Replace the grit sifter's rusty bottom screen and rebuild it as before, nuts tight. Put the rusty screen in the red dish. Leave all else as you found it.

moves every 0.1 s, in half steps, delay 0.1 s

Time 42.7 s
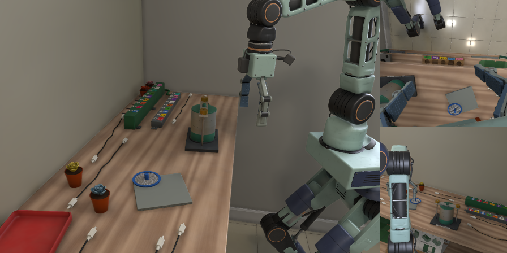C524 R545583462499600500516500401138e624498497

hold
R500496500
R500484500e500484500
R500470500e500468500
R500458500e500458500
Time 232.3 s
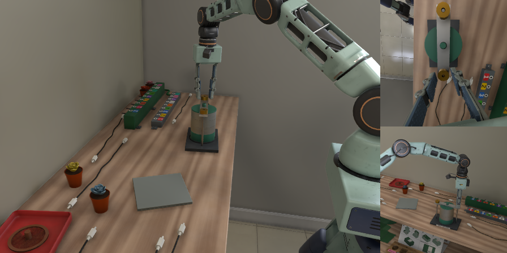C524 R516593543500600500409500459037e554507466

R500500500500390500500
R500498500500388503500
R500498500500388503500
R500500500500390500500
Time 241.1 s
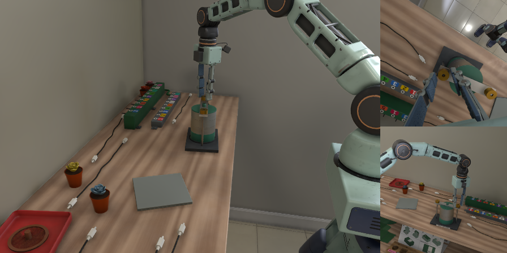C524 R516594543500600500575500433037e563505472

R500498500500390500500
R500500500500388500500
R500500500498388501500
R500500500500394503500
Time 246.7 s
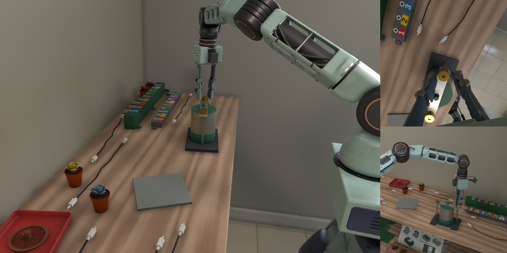C524 R516594543500600500584500554037e542516460

R500500500500392500500e508492504
R500500500501390502500
R499500498501388502500
R500500500500390500500
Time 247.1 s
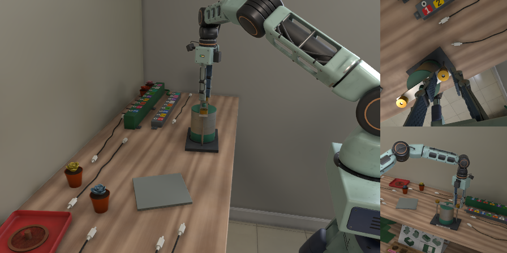C524 R515594543500600500521500598037e544513461

R500500500500388500500
R500500500500388500500
R500500500500390500500
R500500500500388503500
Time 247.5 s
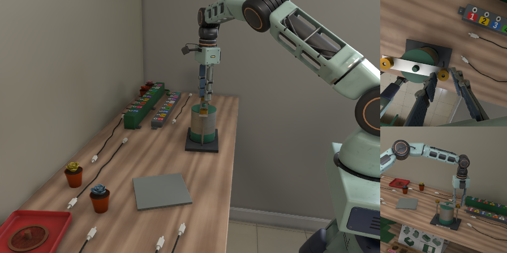C524 R516594543501600500441500581037e548510463

R500500500500390503500
R502498499500388500500e512494505
R499500498500390500500
R500500500500390500500
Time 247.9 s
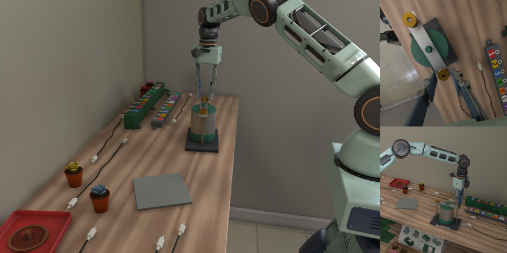C524 R516594543500600500401500511037e551509465

R501500502500388500500
R500500500501390502500
R499500498500388503500
R502500499500390500500
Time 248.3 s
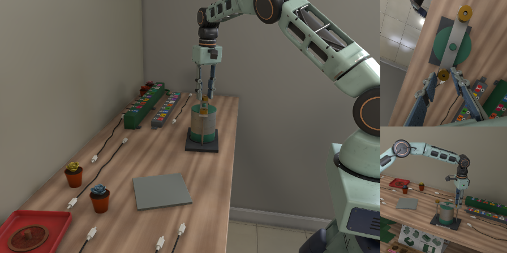C524 R515594543500600500426500433037e556506467

R500500500500388500500
R498500501500388500500
R501498502500390500500
R500500500500390500500
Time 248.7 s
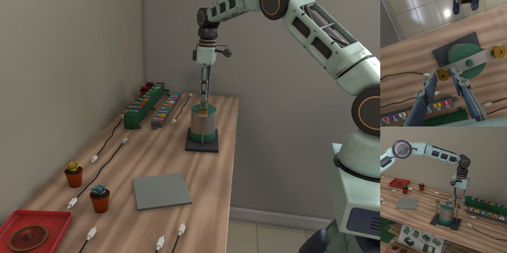C524 R516594543500600500500500400037e560505470

R499500498500390503500e512496508
R500500500500388503500
R500500500500388500500
R500500500500390500500
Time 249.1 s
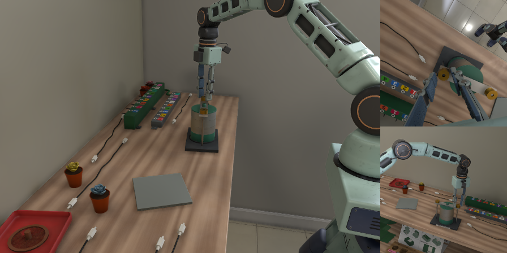C524 R516594543500600500575500433037e563505472

R499500498500390500500
R500500500501390502500
R500500500500388503500
R500500500498396501500
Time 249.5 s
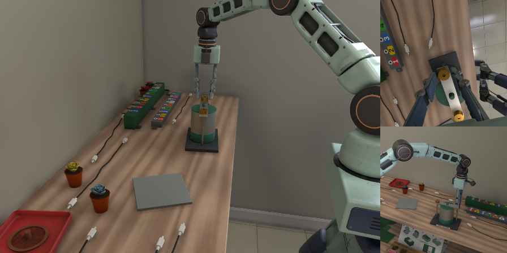C524 R515594543500600500599500511037e567505475

R500500500500436500500
R500500500500476500500
hold
R500500500500502500481
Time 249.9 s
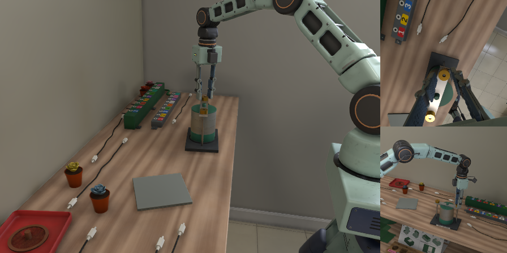C524 R516594543500600500587500549037e568505476

hold
R500500500
hold
hold
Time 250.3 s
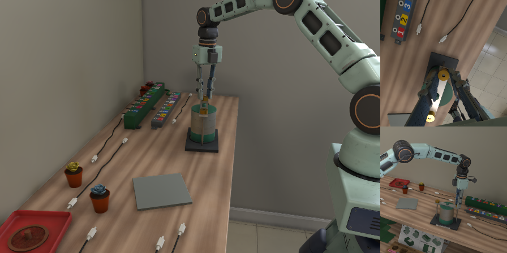C524 R516594543500600500588500548027e568505476

hold
R499500498500506500500
R499500498500546500500
R499500498500588500500
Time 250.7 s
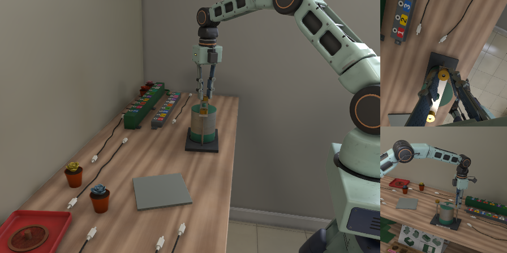C524 R516594543500600500591500542027e568505475

R499500498500606500500
R499500498500612500500
R499500498499610498500
R499500498499610498500
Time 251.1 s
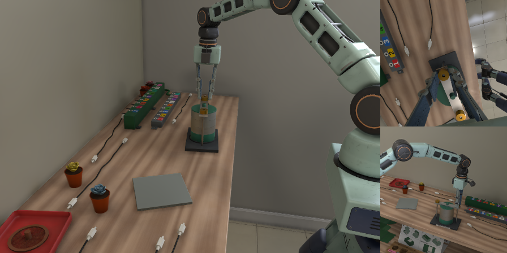C524 R516594543500600500593500464027e564505473

R499500498499610498500
R500500500499610498500
R500502500499612498500e473508486
R500502500499612498500
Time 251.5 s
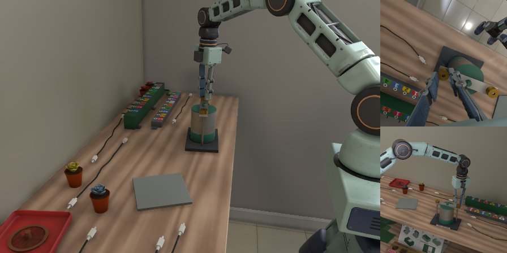C524 R516594543499600500537501407027e560505469

R499502498497614497500
R500502500497610497500
R500502500499612498500
R500502500500612500500
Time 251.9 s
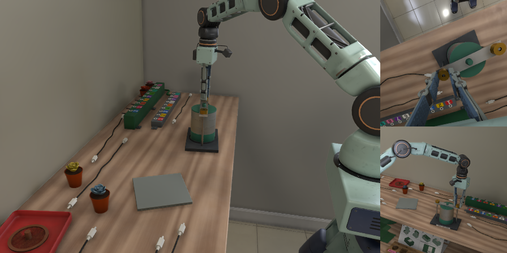C524 R516594543500600500455500411027e556506467

R500502500500612500500
R500502500499610498500
R500502500499610498500
R500502500500612500500
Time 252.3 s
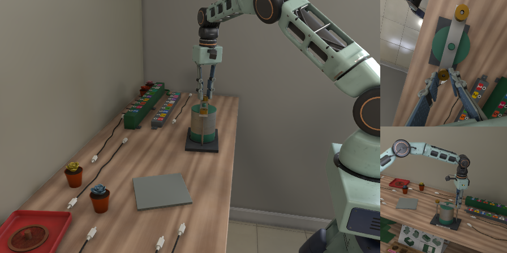C524 R516594543500600500404500474027e552508465

R500502500502610499500
R500502500499610498500
R500502500499612498500
R500502500500612497500e477516488
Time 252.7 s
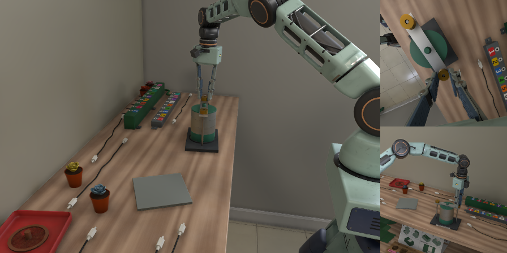C524 R516594543499600500415500553027e549510463

R500502500500612497500
R500502500499612498500
R500502500499610498500
R498502501499612498500
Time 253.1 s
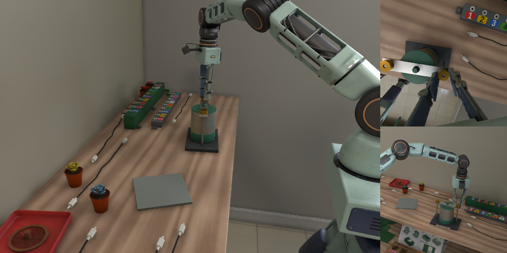C524 R516594543499600500484499599027e545512461

R498502501499612498500
R498502501499612498500
R500500503499610498500e482520494
R500500503500604500500
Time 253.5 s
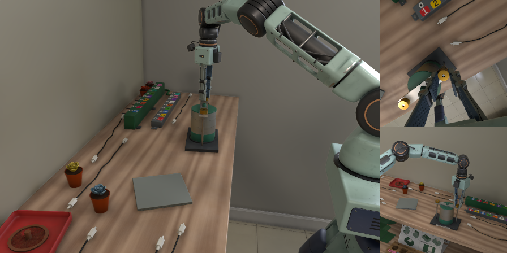C524 R516594543500600500563500578027e542516460

R500500503500564500500
R500500503500524500500
hold
hold
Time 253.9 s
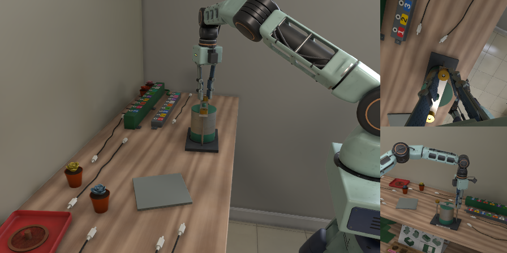C524 R516594543500600500588500548027e541517460

R500500503500498500510
hold
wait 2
R500500500
hold
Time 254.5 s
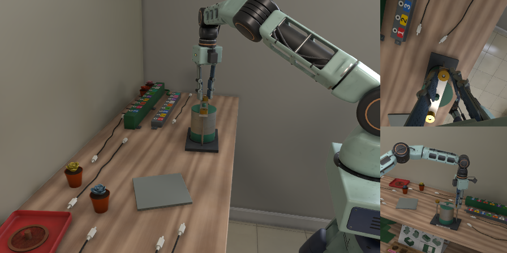C524 R516594544500600500588500548037e541517460

R500500500501492502500
R500500500501454502500
R500500500500412500500
R502500499500392500500
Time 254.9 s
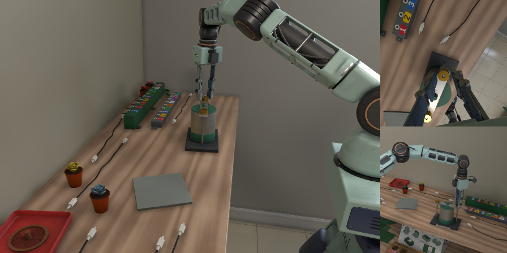C524 R515594543500600500574500567037e542516460

R500500500500388500500
R501500502501390502500
R500500500501390502500e511490504
R502500499500390500500
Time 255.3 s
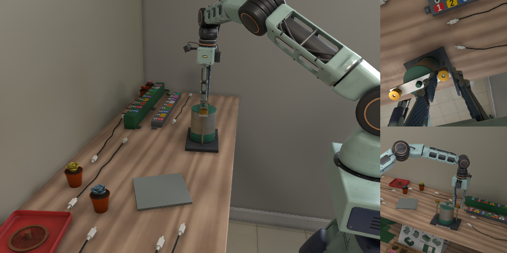C524 R516594543500600500500500600037e545513461

R500500500500388500500
R498498501500390500500
R500500500500388500500
R499500498498388501500
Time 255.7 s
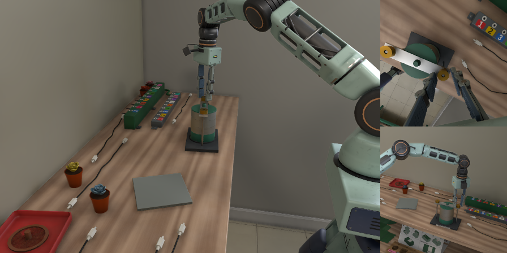C524 R516594543501600500425500567037e549510463

R500500500500390503500
R500500500501390502500
R502500499500390500500
R500500500500388500500e512494508
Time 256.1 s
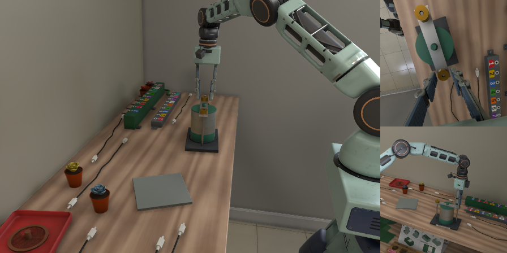C524 R516594543500600500401500489037e553508465

R501500502500390500500
R499500498500390500500
R500500500498390501500
R500500500498388501500
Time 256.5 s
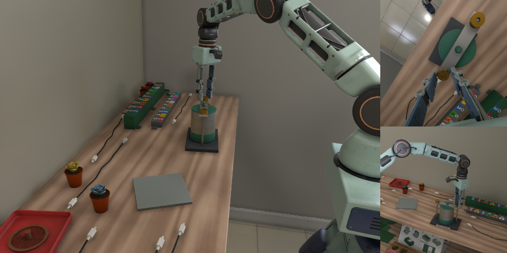C524 R515594543500600500441500419037e556507468

R500500500501388502500
R499498498501390502500
R500498500500388500500
R501502502500390500500
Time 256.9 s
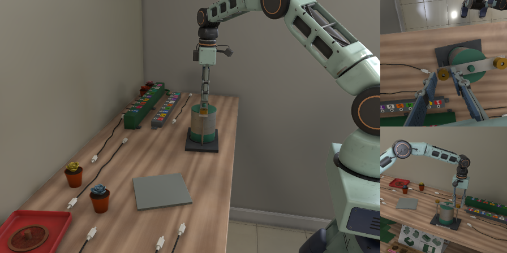C524 R516594543500600500521500402037e560505470

R500502500498390501500
R499500498500388503500
R500500500501388502500e514496507
R502500499500388500500
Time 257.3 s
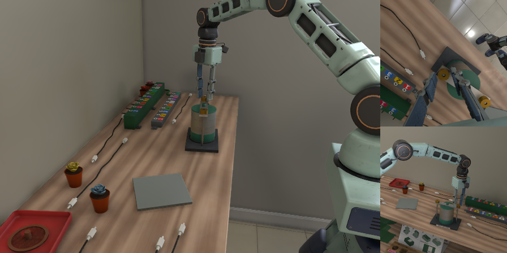C524 R516594543500600500587500450037e564505473

R499500498500388500500
R500500500501390502500
R500500500500398503500
R500498500500436500500
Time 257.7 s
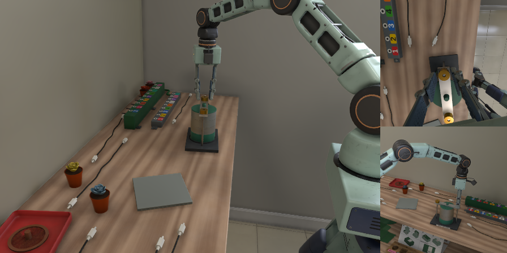C524 R516594543500600500595500530037e568505475

R501500502500476500500
hold
R500500500500500500481
hold
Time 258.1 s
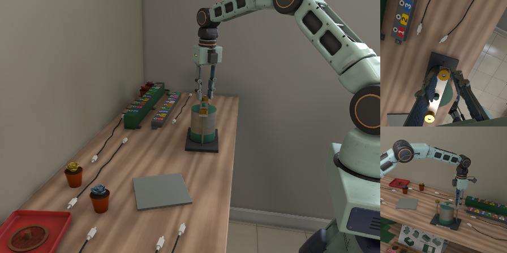C524 R516594543500600500587500548037e568505476

hold
hold
hold
hold
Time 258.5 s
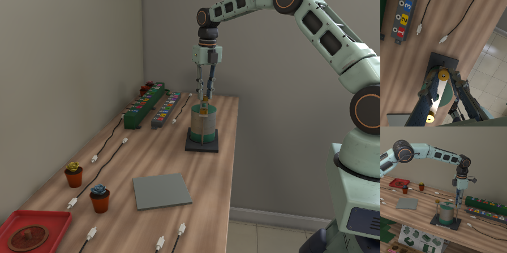C524 R516594544500600500587500549027e568505476

R499500498500508500500
R499500498500548500500
R499500498500590500500
R499500498499608498500
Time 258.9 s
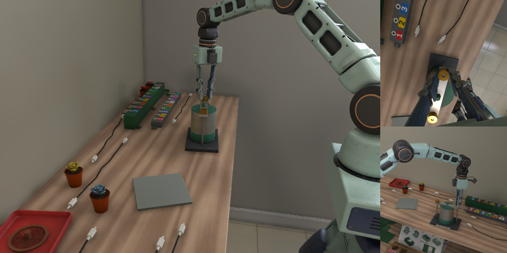C524 R516594544500600500597500526027e567505474

R499502498499610498500
R499502498500612500500
R499502498499612498500
R499502498499612498500
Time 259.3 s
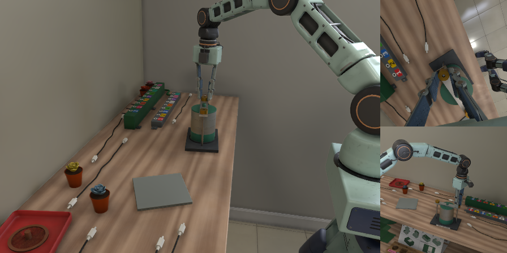C524 R516594544500600500584500446027e563505472

R499502498499610498500e474504485
R499502498499612498500
R499502498499612498500
R499502498499612498500
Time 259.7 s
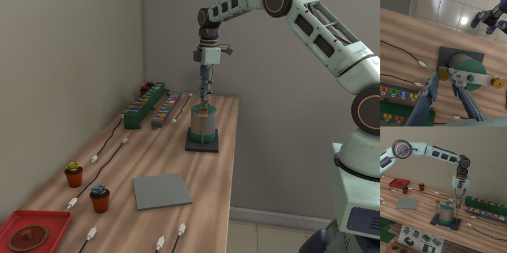C524 R516594543499600501516501401027e559505469

R497502500499610498500
R498502501499610498500
R498502501499610498500
R498502501499610498500
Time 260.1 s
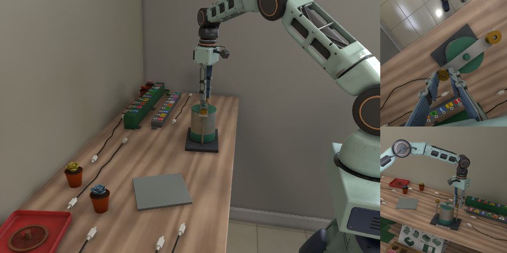C524 R516594543500600500438501422027e555507467

R500502500500612500500
R500502500500610500500
R500502500500612500500
R500502500500612500500
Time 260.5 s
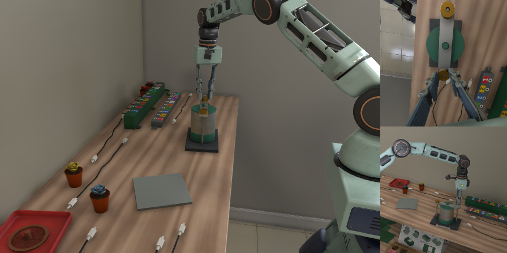C524 R516594543500600500400500494027e551508465

R498502501499612498500e477518488
R498502501499610498500
R500502500500610497500
R500502500500612497500
